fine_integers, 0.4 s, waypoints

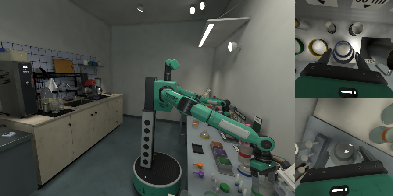R 622 -724 99, 13 -17 -98, -81 -59 0, 102. L 698 114 105, 21 -2 -98, -12 -99 -1, 77. Base. Camera 218 -1373 605, -26 95 -20, 96 27 4
62180,-72369,9856,26991,-13795,2942,10154,69815,11448,10544,31132,-1958,3266,7724,0,0,0

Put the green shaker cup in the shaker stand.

62209,-72363,9247,27003,-13789,2954,10154,69837,11464,10182,31130,-1960,3268,6774,3,12,-1
